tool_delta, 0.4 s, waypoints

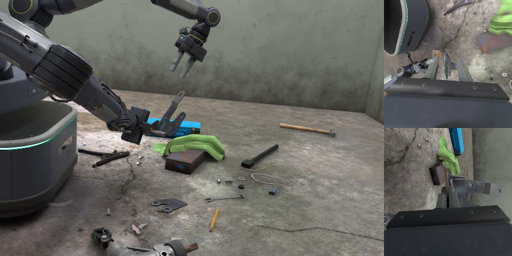R -110 400 1270, 33 43 84, 22 -90 37, 4. L -30 218 1431, -41 88 -22, 72 47 51, 40. Camera 612, 3 28 96, 100 -9 0

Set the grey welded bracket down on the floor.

R499479525519488534496 L570509496493490500500
